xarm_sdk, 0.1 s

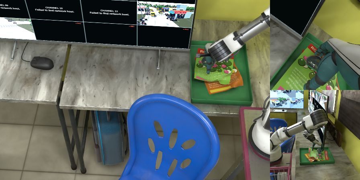R 481 -525 53, 0 0 -100, 0 -100 0, 88, tips 15 -5 124, 21 99 125, 4 98 125, -13 99 121. Camera 727 697 1490, 4 -59 -81, -100 -6 0
arm.set_servo_cartesian([480.5, -524.5, 52.8, 179.8, -0.2, 0.2])
arm.set_gripper_position(782)
arm.move_thumb(14.9, -4.9, 124.1)
arm.move_index(21.1, 98.6, 125.3)
arm.move_middle(4.4, 98.3, 125.4)
arm.move_ring(-12.8, 98.5, 121.3)

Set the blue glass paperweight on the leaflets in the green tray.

arm.set_servo_cartesian([480.7, -514.6, 53.3, 179.9, -0.2, 0.3])
arm.set_gripper_position(784)
arm.move_thumb(14.9, -4.8, 124.4)
arm.move_ring(-12.8, 98.7, 121.2)
